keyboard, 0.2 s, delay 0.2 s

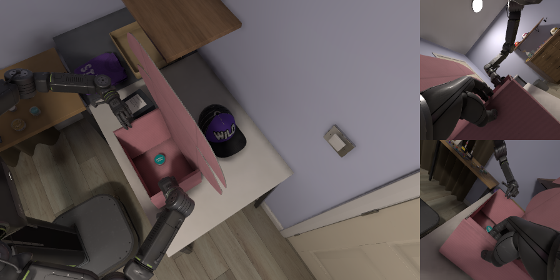R -161 1023 246, -4 100 5, -55 -6 84, 9, tips 12 27 104, 19 50 105, 6 49 105, -8 36 47, -19 35 43. L -344 1012 522, 46 71 -54, -38 71 60, 17, tips 11 -30 103, 22 -59 106, 5 -60 107, -8 -36 47, -19 -35 43. Base. Camera 1169, 0 91 41, 100 0 0

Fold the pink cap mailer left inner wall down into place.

R> x9 thumb 0 4 -1 index 0 -2 1 middle 0 -1 0 L> z21 thumb 0 -1 1 index -1 2 1 middle 0 2 1 ring 0 0 2 little 0 0 2
